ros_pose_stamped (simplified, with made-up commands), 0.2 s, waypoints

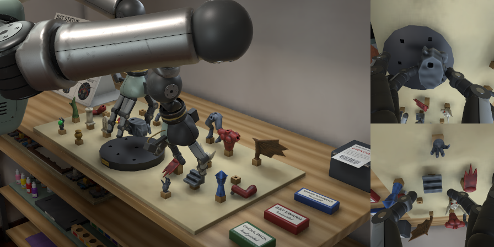R 458 -252 82, 34 1 -94, 0 100 1, 54, tips 0 -37 145, 23 102 130, 0 35 146, -23 102 130. L 497 13 95, -2 0 -100, 100 1 -2, 44, tips 0 32 144, 23 -79 145, 0 -30 146, -23 -79 145. Base. Camera -264 -1044 638, 61 69 -39, 75 -66 0
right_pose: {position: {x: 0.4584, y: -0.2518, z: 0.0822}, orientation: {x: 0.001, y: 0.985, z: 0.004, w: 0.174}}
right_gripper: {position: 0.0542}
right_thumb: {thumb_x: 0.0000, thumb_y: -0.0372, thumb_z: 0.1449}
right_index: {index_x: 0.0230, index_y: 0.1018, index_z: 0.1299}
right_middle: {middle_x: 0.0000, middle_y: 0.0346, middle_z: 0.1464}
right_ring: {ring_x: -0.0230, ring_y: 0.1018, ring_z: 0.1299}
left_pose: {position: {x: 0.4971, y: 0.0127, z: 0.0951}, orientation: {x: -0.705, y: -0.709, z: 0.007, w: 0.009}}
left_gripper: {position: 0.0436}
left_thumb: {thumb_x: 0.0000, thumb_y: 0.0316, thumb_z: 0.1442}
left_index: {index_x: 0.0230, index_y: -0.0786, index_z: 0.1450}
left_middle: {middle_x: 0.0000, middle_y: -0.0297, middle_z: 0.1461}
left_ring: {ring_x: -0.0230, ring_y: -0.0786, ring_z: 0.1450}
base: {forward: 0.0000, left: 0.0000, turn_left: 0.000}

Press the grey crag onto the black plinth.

right_pose: {position: {x: 0.4584, y: -0.2516, z: 0.0822}, orientation: {x: 0.001, y: 0.985, z: 0.003, w: 0.174}}
right_gripper: {position: 0.0544}
right_thumb: {thumb_x: 0.0000, thumb_y: -0.0369, thumb_z: 0.1448}
right_index: {index_x: 0.0230, index_y: 0.1034, index_z: 0.1292}
right_middle: {middle_x: 0.0000, middle_y: 0.0350, middle_z: 0.1464}
right_ring: {ring_x: -0.0230, ring_y: 0.1034, ring_z: 0.1292}
left_pose: {position: {x: 0.4839, y: -0.0025, z: 0.0873}, orientation: {x: -0.705, y: -0.709, z: 0.009, w: 0.009}}
left_gripper: {position: 0.0292}
left_thumb: {thumb_x: 0.0000, thumb_y: -0.0028, thumb_z: 0.1305}
left_index: {index_x: 0.0230, index_y: -0.0783, index_z: 0.1451}
left_middle: {middle_x: 0.0000, middle_y: 0.0204, middle_z: 0.1191}
left_ring: {ring_x: -0.0230, ring_y: -0.0783, ring_z: 0.1451}
base: {forward: 0.0000, left: 0.0002, turn_left: 0.000}
